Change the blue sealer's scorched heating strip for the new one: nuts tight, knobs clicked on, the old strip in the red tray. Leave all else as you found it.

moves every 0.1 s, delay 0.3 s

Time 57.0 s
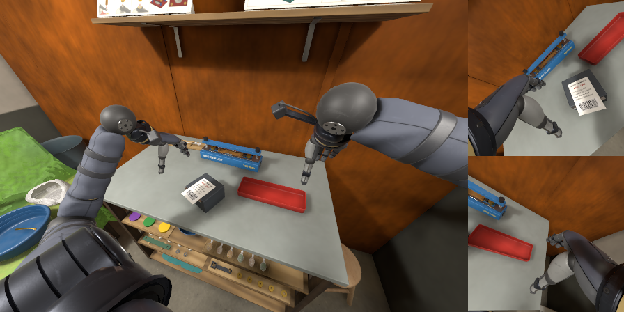C537 R548568330500600500554500584096t515488623i521606624m504606625r487607622l472604602e599537262 L443588361500600500446500416096t515512623i521394624m504394625r487393622l472396602e392597302 E532537

hold
B500500502
B500500506
B500500513
B500500520
L499500500 B500500527
B500500533
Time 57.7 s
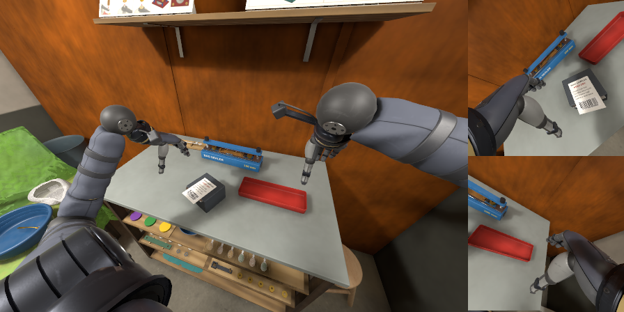C537 R548568330500600500554500584096t515488623i521606624m504606625r487607622l472604602e599537262 L443588361500600500446500416096t515512623i521394624m504394625r487393622l472396602e392597303 E532537

R499500500 L499500499 B500500539
B500500544
B500500549
L499500500 B500500555
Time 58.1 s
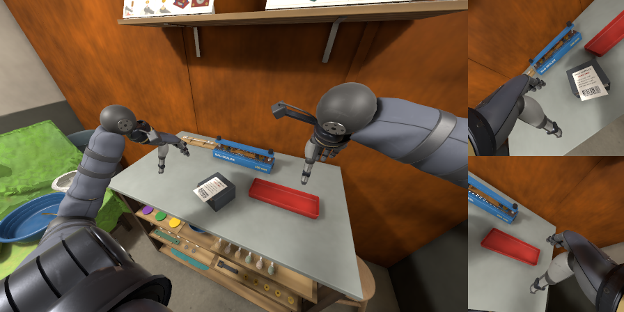C537 R548568330500600500554500584096t515488623i521606624m504606625r487607622l472604602e599537262 L443588361500600500446500416096t515512623i521394624m504394625r487393622l472396602e392597302 E532537

B500500560
R499499500 B500500564
B500500568
B500500572
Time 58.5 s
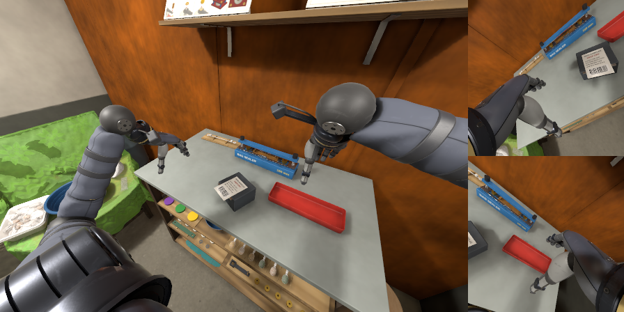C537 R548568330500600500554500584096t515488623i521606624m504606625r487607622l472604602e599537262 L443588361500600500446500416096t515512623i521394624m504394625r487393622l472396602e392597302 E532537

B500500576
B500500578
B500500580
B500500582
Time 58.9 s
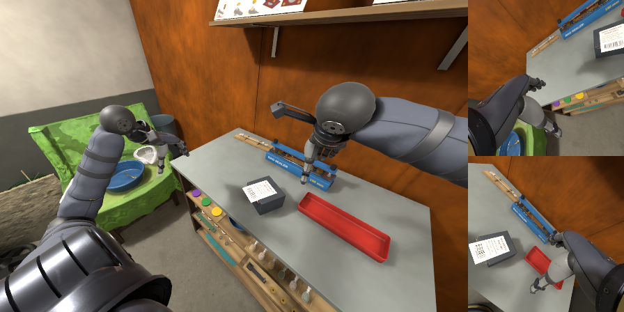C537 R548568330500600500554500584096t515488623i521606624m504606625r487607622l472604602e599537262 L443588361500600500446500416096t515512623i521394624m504394625r487393622l472396602e392597302 E532537

R500500500 L499499499 B500500584
B500500585
B500500586
B500500586
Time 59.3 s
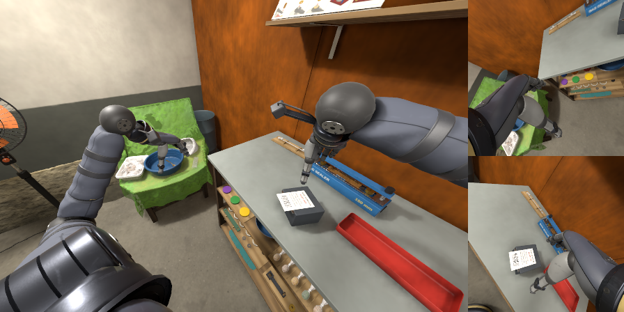C537 R548568330500600500554500584096t515488623i521606624m504606625r487607622l472604602e599537262 L443588361500600500446500416096t515512623i521394624m504394625r487393622l472396602e392597302 E532537

B500500585
B500500583
R500500499 B500500582
B500500580
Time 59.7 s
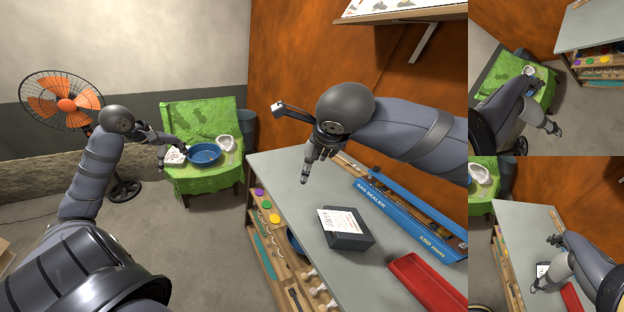C537 R548568330500600500554500584096t515488623i521606624m504606625r487607622l472604602e599537262 L443588361500600500446500416096t515512623i521394624m504394625r487393622l472396602e392597302 E532537

B500500577
L501500500 B500500574
B500500570
B500500566
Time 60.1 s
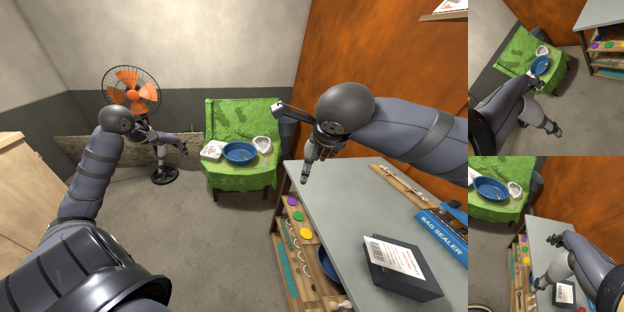C537 R548568330500600500554500584096t515488623i521606624m504606625r487607622l472604602e599537262 L443588361500600500446500416096t515512623i521394624m504394625r487393622l472396602e392597302 E532537

B500500562
B500500557
B500500552
B500500547
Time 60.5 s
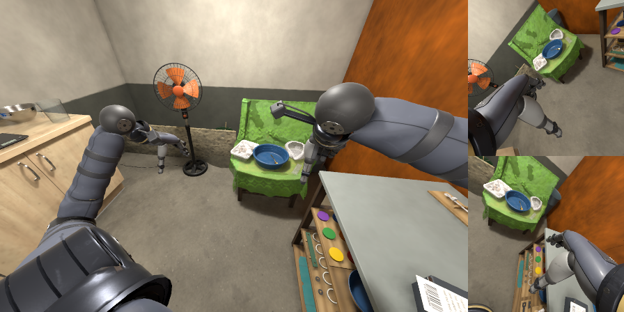C537 R548568330500600500554500584096t515488623i521606624m504606625r487607622l472604602e599537262 L443588361500600500446500416096t515512623i521394624m504394625r487393622l472396602e392597302 E532537

R501500499 B500500541
L501500500 B500500535
B500500529
B500500523
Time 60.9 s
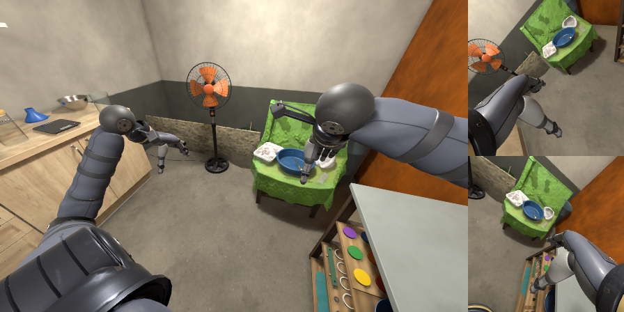C537 R548568330500600500554500584096t515488623i521606624m504606625r487607622l472604602e599537262 L443588361500600500446500416096t515512623i521394624m504394625r487393622l472396602e392597302 E532537

R501500500 B500500516
R502500499 L502499500 B500500510
B501500504
B506500500
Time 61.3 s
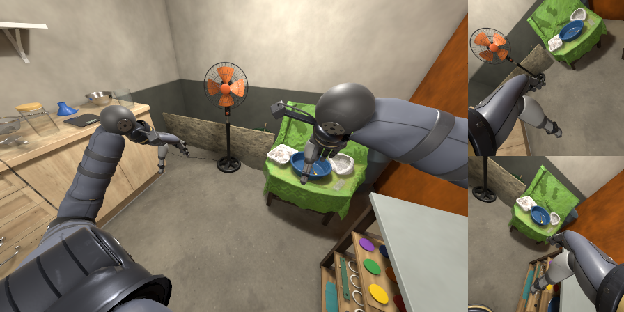C537 R548568330500600500554500584096t515488623i521606624m504606625r487607622l472604602e599537262 L443588361500600500446500416096t515512623i521394624m504394625r487393622l472396602e392597302 E532537

B514500499
B524500500
B534500500
B543500500
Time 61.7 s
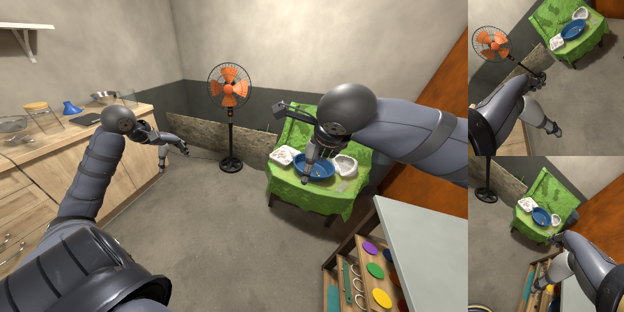C537 R548568330500600500554500584096t515488623i521606624m504606625r487607622l472604602e600537263 L444587361500600500446500416096t515512623i521394624m504394625r487393622l472396602e392597304 E532537

B550500500
B556500501
B561500501
B565500501
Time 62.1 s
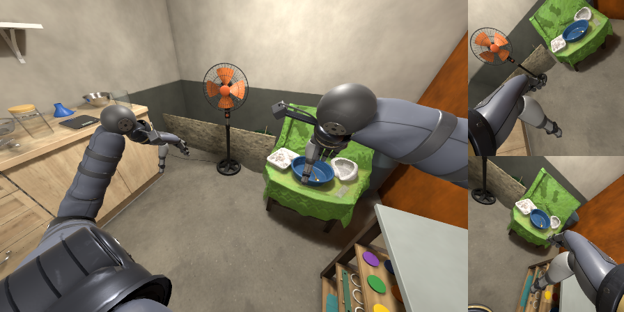C537 R548568330500600500554500584096t515488623i521606624m504606625r487607622l472604602e599537262 L443587361500600500446500416096t515512623i521394624m504394625r487393622l472396602e392597303 E532537

B567500501
B569500501
B569500500
B567500500
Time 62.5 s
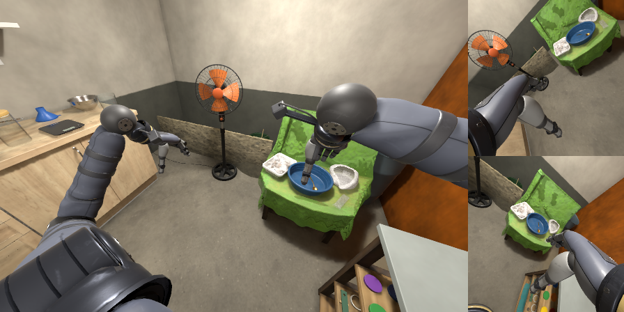C537 R548568330500600500554500584096t515488623i521606624m504606625r487607622l472604602e599537262 L443588361500600500446500416096t515512623i521394624m504394625r487393622l472396602e392597303 E532537

B563500501
B558500501
B553500501
B546500500
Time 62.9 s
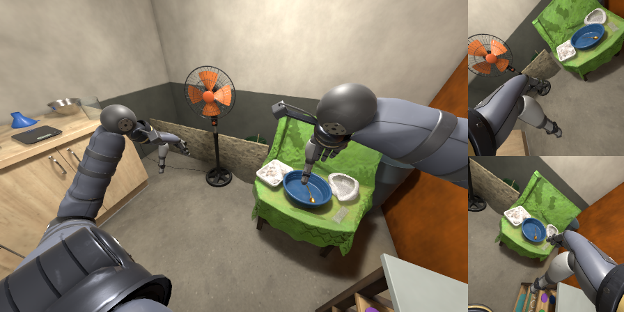C537 R548569330500600500554500584096t515488623i521606624m504606625r487607622l472604602e599537262 L443588361500600500446500416096t515512623i521394624m504394625r487393622l472396602e392597302 E532537

B538500500
B529500500
B520500500
B510500500
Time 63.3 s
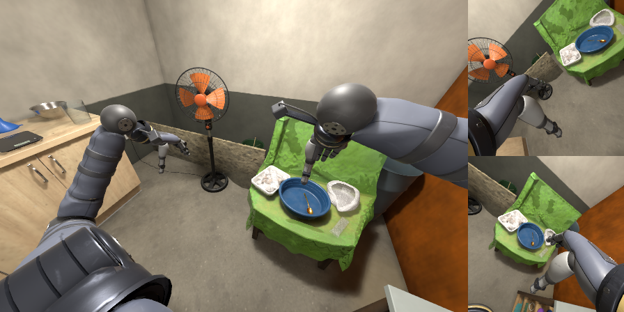C537 R548569330500600500554500584096t515488623i521606624m504606625r487607622l472604602e599537261 L443588361500600500446500416096t515512623i521394624m504394625r487393622l472396602e391597302 E532537

B502500498
R499498498 B499500494
B499500487
B500500479
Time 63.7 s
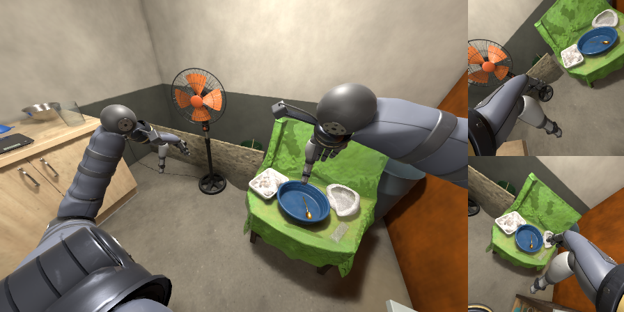C537 R548569330500600500554500584096t515488623i521606624m504606625r487607622l472604602e599537262 L443588361500600500446500416096t515512623i521394624m504394625r487393622l472396602e392597302 E532537

L502501501 B500500472
B500500467
R501500499 B500500461
L500499499 B500500455
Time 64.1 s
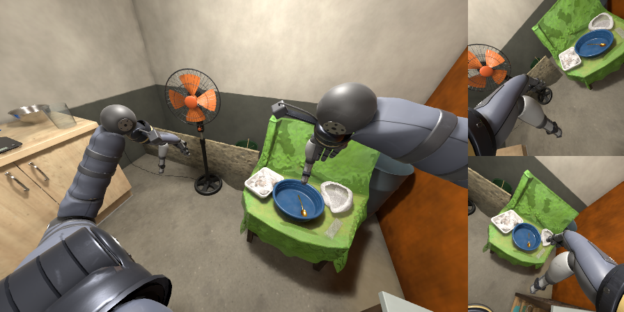C537 R548568330500600500554500584096t515488623i521606624m504606625r487607622l472604602e599537262 L443588361500600500446500416096t515512623i521394624m504394625r487393622l472396602e392597302 E532537

B500500449
B500500444
R501500499 L501500500 B500500440
B500500435
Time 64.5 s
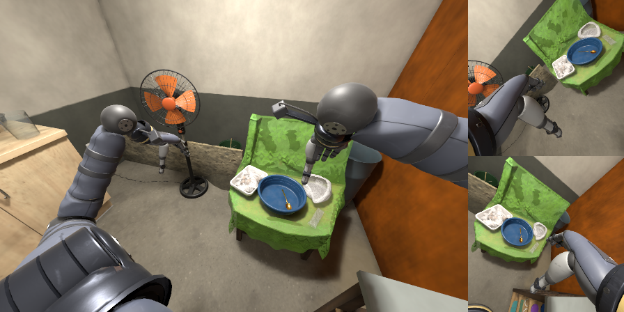C537 R548568330500600500554500584096t515488623i521606624m504606625r487607622l472604602e599537262 L444588361500600500446500416096t515512623i521394624m504394625r487393622l472396602e392597303 E532537

L501499499 B500500431
B500500427
B500500424
B500500421
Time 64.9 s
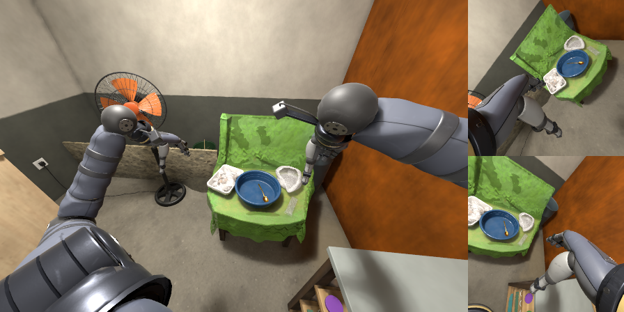C537 R549568330500600500554500584096t515488623i521606624m504606625r487607622l472604602e599537262 L444588361500600500446500416096t515512623i521394624m504394625r487393622l472396602e392597303 E532537

B500500419
B500500417
L501500500 B500500416
B500500415
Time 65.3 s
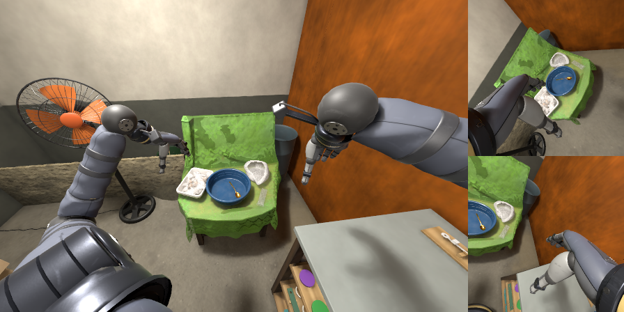C537 R549568330500600500554500584096t515488623i521606624m504606625r487607622l472604602e599537262 L444588361500600500446500416096t515512623i521394624m504394625r487393622l472396602e392597303 E532537

B500500415
B500500415
B500500416
B500500417
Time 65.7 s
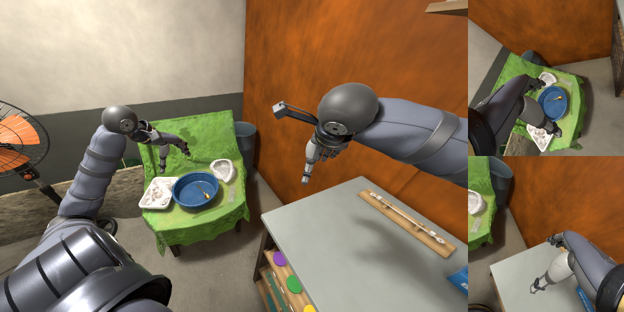C537 R549568330500600500554500584096t515488623i521606624m504606625r487607622l472604602e599537262 L444588361500600500446500416096t515512623i521394624m504394625r487393622l472396602e392597303 E532537

B500500419
B500500421
B500500425
B500500428
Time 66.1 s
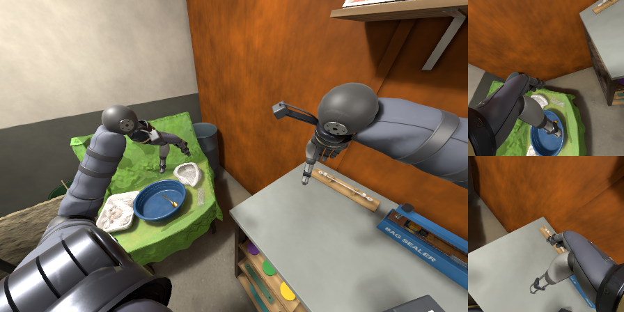C537 R549568330500600500554500584096t515488623i521606624m504606625r487607622l472604602e599537262 L444588361500600500446500416096t515512623i521394624m504394625r487393622l472396602e392597303 E532537

B500500432
L499500500 B500500436
B500500441
L499500499 B500500446
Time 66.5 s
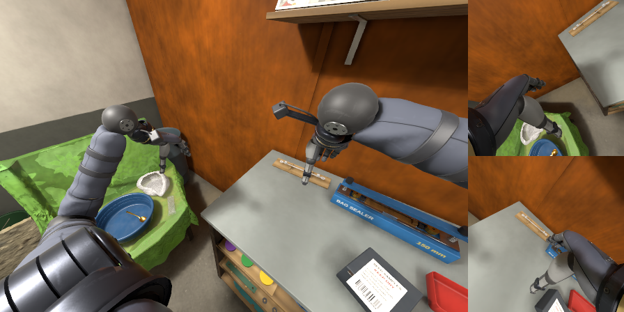C537 R549568330500600500554500584096t515488623i521606624m504606625r487607622l472604602e599537262 L444588361500600500446500416096t515512623i521394624m504394625r487393622l472396602e392597303 E532537

B500500452
B500500457
L499499500 B500500463
B500500469
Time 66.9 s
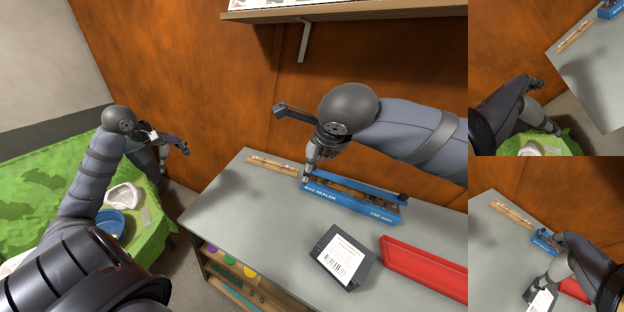C537 R549568330500600500554500584096t515488623i521606624m504606625r487607622l472604602e599537262 L444588361500600500446500416096t515512623i521394624m504394625r487393622l472396602e392597303 E532537

R499500500 B500500476
B500500482
R499500501 L498500499 B500500489
B500500495
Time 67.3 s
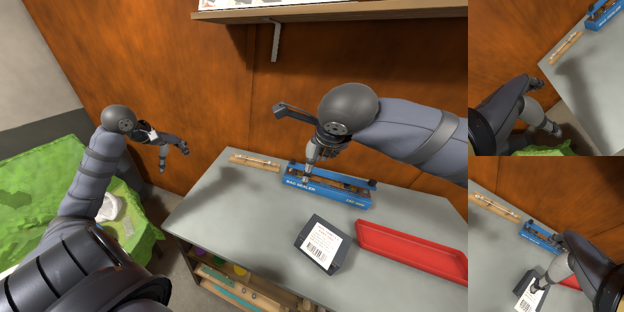C537 R548568330500600500554500584096t515488623i521606624m504606625r487607622l472604602e599537262 L444588361500600500446500416096t515512623i521394624m504394625r487393622l472396602e392597303 E532537

R499499500
hold
hold
L501500500
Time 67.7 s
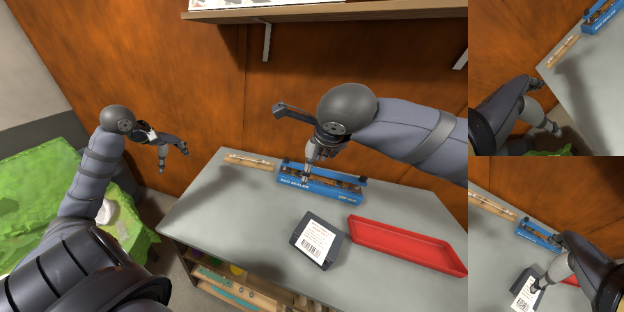C537 R548568330500600500554500584096t515488623i521606624m504606625r487607622l472604602e599537262 L443588361500600500446500416096t515512623i521394624m504394625r487393622l472396602e392597302 E532537

hold
hold
E499500
E483503
E454509
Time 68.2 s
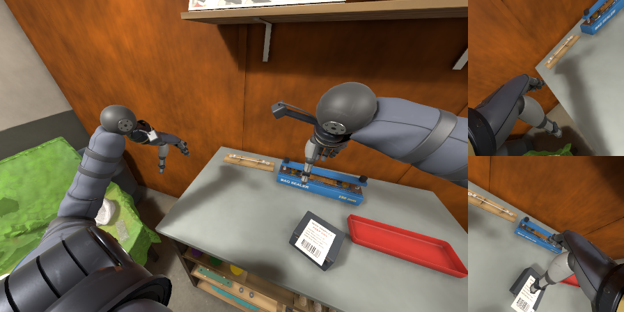C537 R548568330500600500554500584096t515488623i521606624m504606625r487607622l472604602e599537262 L443588361500600500446500416096t515512623i521394624m504394625r487393622l472396602e392597303 E532537

E422515
E400519
E398519
E417516
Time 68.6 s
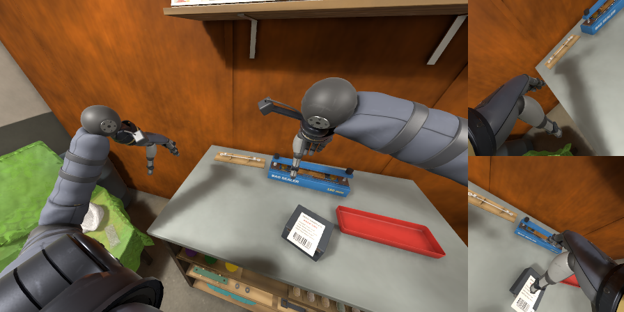C539 R532568337500600500541500591096t515488623i521606624m504606625r487607622l472604602e592536278 L424587352500600500459500409096t515512623i521394624m504394625r487393622l472396602e382596286 E523539

E449510
hold
hold
hold
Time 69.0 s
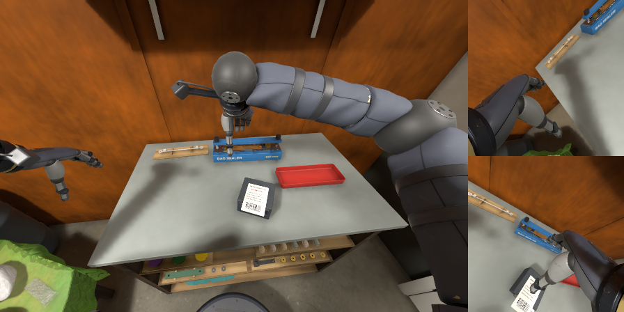C543 R489566344500600500504500600096t515488623i521606624m504606625r487607622l472604602e567535311 L383585317500600500496500400096t515512623i521394624m504394625r487393622l472396602e368595241 E502543

hold
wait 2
B502500499
B512500497
B525500495
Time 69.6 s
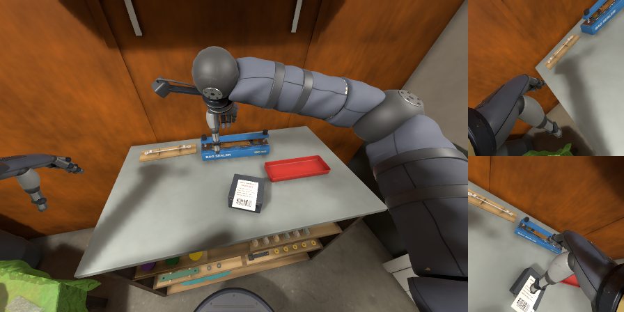C543 R486566344500600500501500600096t515488623i521606624m504606625r487607622l472604602e565535313 L381585314500600500499500400096t515512623i521394624m504394625r487393622l472396602e368595237 E500543

B532500493
B527500494
B514500497
hold
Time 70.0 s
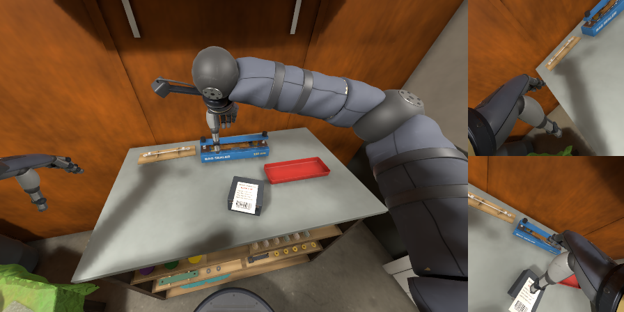C543 R486565344500600501501499600096t515488623i521606624m504606625r487607622l472604602e565535316 L381585314500600500499500400096t515512623i521394624m504394625r487393622l472396602e368595240 E500543

hold
hold
hold
hold
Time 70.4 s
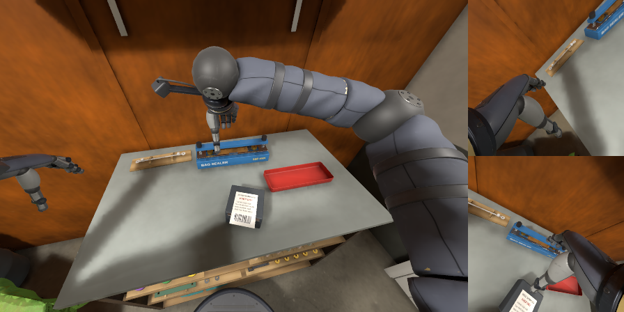C543 R486566344500600500501500600096t515488623i521606624m504606625r487607622l472604602e565534313 L381585314500600500499500400096t515512623i521394624m504394625r487393622l472396602e368595237 E500543

hold
hold
hold
R500501500
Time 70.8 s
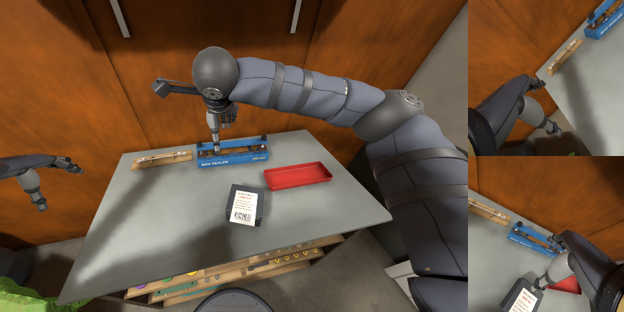C543 R486566343500600500501500600096t515488623i521606624m504606625r487607622l472604602e565534312 L381586314500600500499500400096t515512623i521394624m504394625r487393622l472396602e368595236 E500543

R500504500498500500500
R500508497496499500500e501500500
R499511494494499500500e502497499
R499514492492499501500e503498499
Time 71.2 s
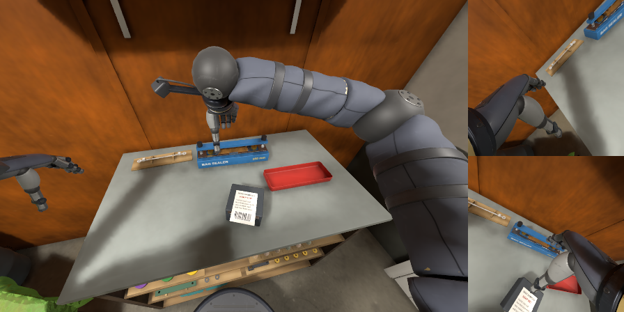C543 R486566343500600500501500600096t515488623i521606624m504606625r487607622l472604602e565535313 L381585314500600500499500400096t515512623i521394624m504394625r487393622l472396602e368595237 E500543

R499518491490499501500e504499499
R499521489488499502500e504499499
R499522487486499502500e505499499
R499523484484500503500e505500499
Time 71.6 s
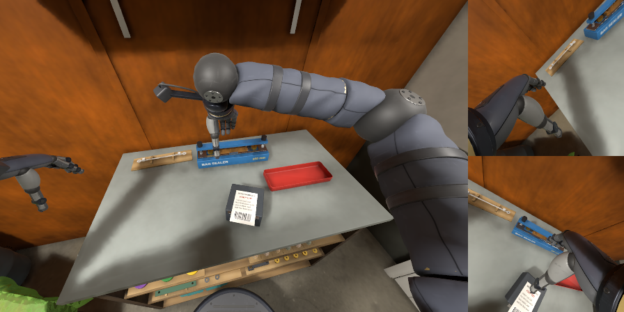C543 R485572341499599489499511599096t515488623i521606624m504606625r487607622l472604602e566534313 L381585314500600500499500400096t515512623i521394624m504394625r487393622l472396602e368595237 E500543

R495519481483502507500e506501499
R488509478481506513500e507501499
R481499476479509517500e507500499
R478492474477511519500e508499498
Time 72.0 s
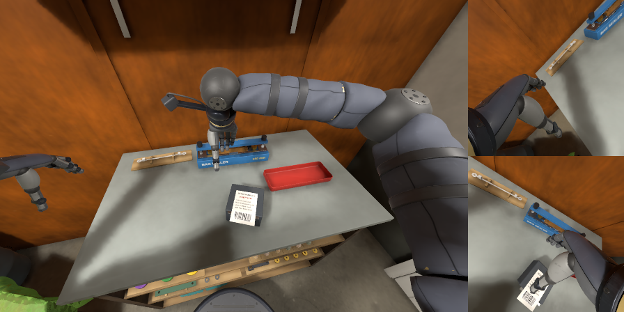C543 R484581333495595468498532595096t515488623i521606624m504606625r487607622l472604602e568534313 L381585314500600500499500400096t515512623i521394624m504394625r487393622l472396602e368595237 E500543

R476486475476513520500e508500498
R475479477474516520500e509501498
R475472481471518520500e509501498
R476466486469519521500e509501498
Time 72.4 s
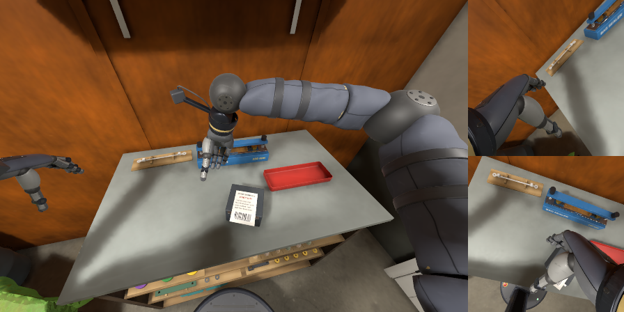C543 R475580322466575443498560580096t515488623i521606624m504606625r487607622l472604602e571534312 L381585314500600500499500400096t515512623i521394624m504394625r487393622l472396602e368595237 E500543

R478461493467521521500e511501497
R480456501465523520500e511501497
R483452510463524519500e511501497
R487451519461525518500e511502497
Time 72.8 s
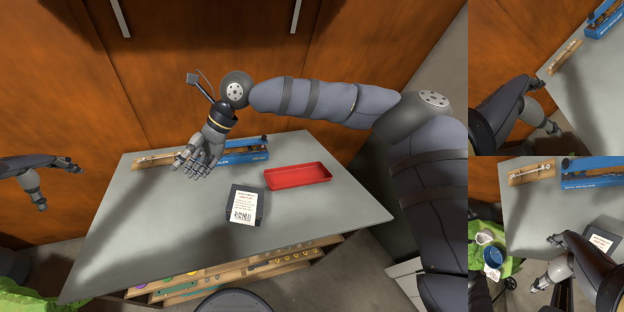C543 R462565314432531434493587549096t515488623i521606624m504606625r487607622l472604602e575534311 L381585314500600500499500400096t515512623i521394624m504394625r487393622l472396602e368595237 E500543

R493453529459526518500e512501496
R499457537458527517500e512502496
R506462545457527516500e512502496
R512468551456526516500e512503496
